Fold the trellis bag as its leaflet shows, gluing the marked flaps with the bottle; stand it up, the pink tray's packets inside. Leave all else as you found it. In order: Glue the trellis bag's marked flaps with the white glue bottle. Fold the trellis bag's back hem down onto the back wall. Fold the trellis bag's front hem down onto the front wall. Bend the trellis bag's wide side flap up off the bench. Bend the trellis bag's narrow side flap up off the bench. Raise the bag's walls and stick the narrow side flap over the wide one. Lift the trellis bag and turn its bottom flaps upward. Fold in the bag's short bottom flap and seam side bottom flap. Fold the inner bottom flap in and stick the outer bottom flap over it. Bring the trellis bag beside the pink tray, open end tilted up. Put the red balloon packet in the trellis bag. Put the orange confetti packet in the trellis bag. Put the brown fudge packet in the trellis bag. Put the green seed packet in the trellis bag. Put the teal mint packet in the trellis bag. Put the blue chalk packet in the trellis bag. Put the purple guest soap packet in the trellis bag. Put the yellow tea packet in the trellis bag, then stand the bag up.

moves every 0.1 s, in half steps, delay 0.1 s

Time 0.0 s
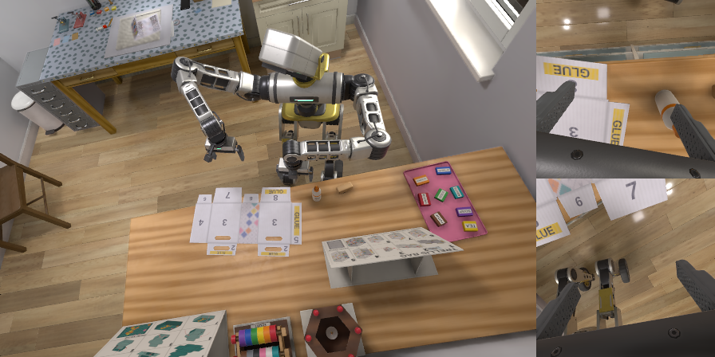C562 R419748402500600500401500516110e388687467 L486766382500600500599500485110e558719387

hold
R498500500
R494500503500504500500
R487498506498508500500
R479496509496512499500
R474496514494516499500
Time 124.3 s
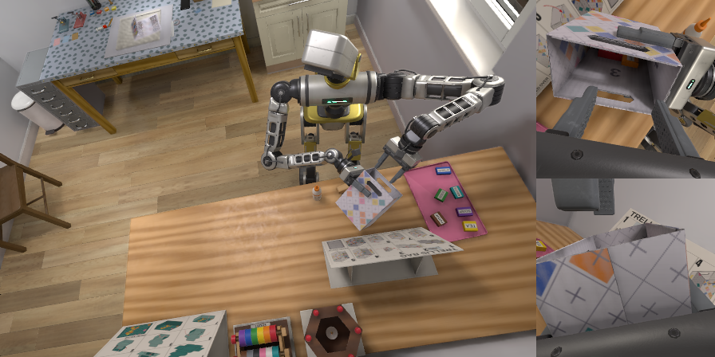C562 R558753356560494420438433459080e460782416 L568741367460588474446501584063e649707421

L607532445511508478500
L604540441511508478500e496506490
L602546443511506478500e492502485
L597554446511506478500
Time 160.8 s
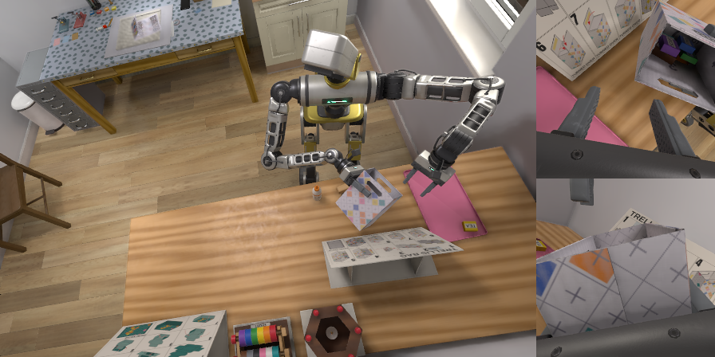C562 R558753355560494420438433459080e460782416 L590743352467592476430494571057e650709422

L612530456522466488500
L610534456520466489500e487496482
L605542459520466489500e482496475
L599552462518464489500e481504471
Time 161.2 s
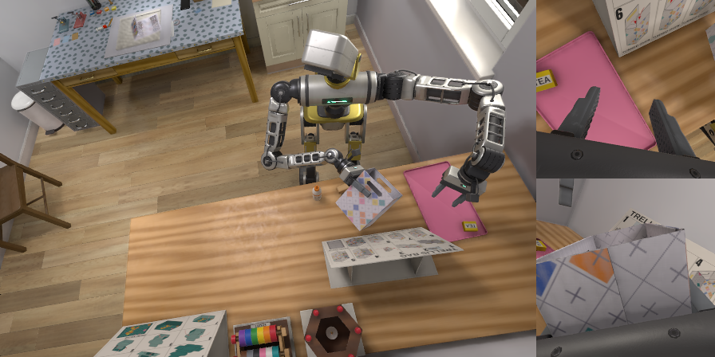C562 R558753355560494420438433459080e460782416 L614750343479597485414489550057e649710419

L593566463516464487500e478512465
L586578466514464486500
L580586467514464484500
L578592469514464484500
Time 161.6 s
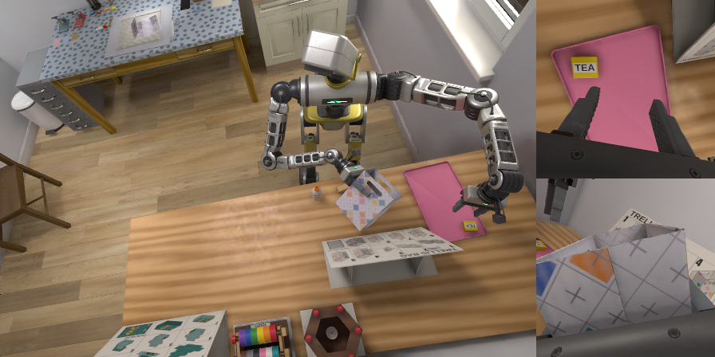C562 R558753355560494420438433459080e460782416 L633765336490599494403492525057e644712412

L571588473512466484500
L544556483506480489500
L515520492
hold
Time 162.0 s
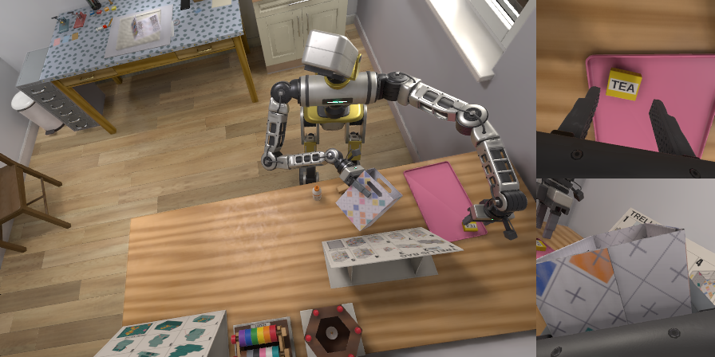C562 R558753355560494420438433459080e460782416 L645779331500600500400500505057e637719403

L498500500500500500500
hold
L500504500
L498530500
L496558501500498500497
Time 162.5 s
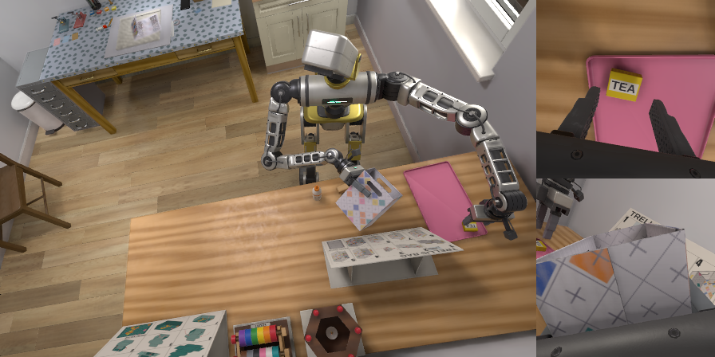C562 R558753355560494420438433459080e460782416 L645779331500600500400500505057e637720402

L498562502
L500546502500500500497
L500524500
L500508498498500500497
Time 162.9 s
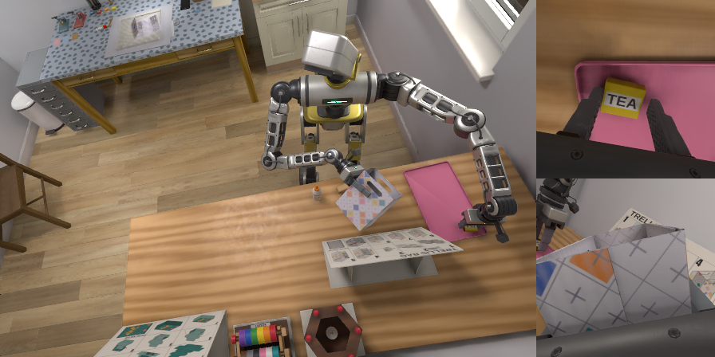C562 R558753355560494420438433459080e460782416 L645790331500600500400500505051e637724402

L500500500
L500500502500500500497
hold
L500500500500500500497
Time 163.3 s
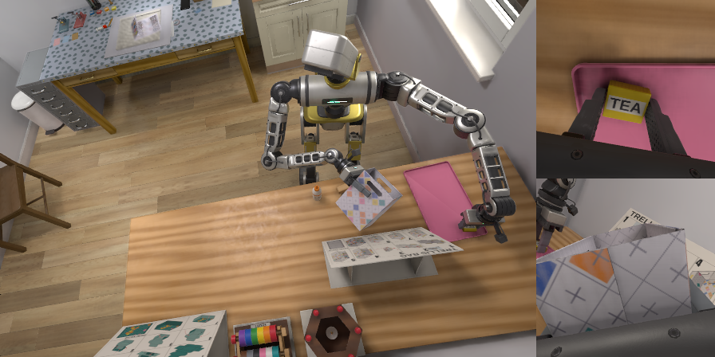C562 R558753355560494420438433459080e460782416 L645792331500600500400500505045e637725402

hold
L500500500500500500497
hold
L500494500
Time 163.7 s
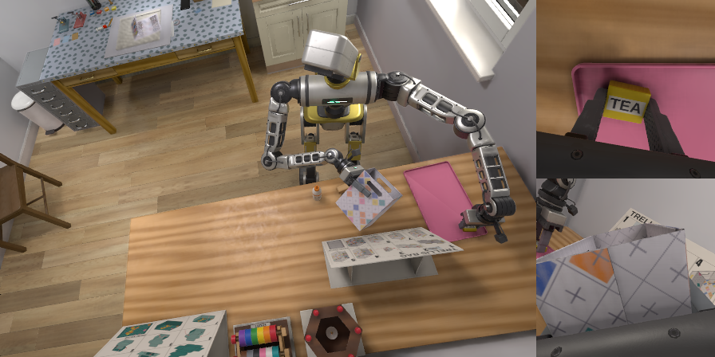C562 R558753355560494420438433459080e460782416 L645792331500600500400500505042e637725402

L500464500
L500438500
L500450500
L500482500
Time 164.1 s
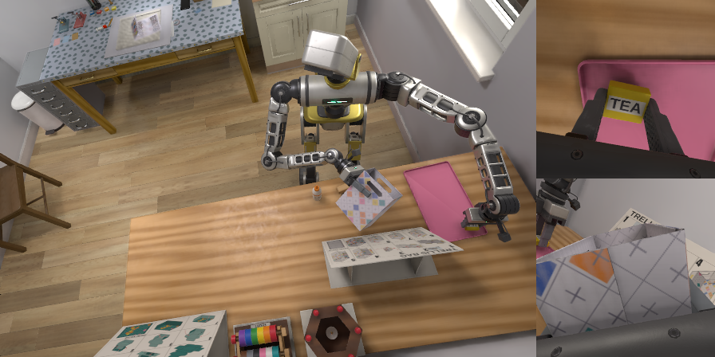C562 R558753355560494420438433459080e460782416 L645785331500600500400500505042e638722403

hold
hold
L470454515495514505500
L440408528490528512500e541450554
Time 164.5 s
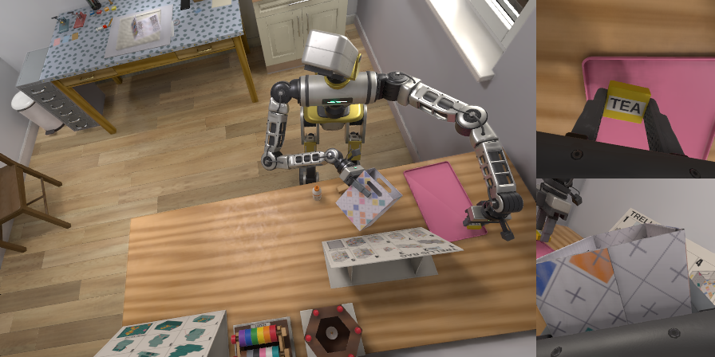C562 R558753355560494420438433459080e460782416 L645783331500600500400500505042e637721403

L425384536486536514500e540448558
L423390537486536514500
L419400539486536514500
L414408544486536514500
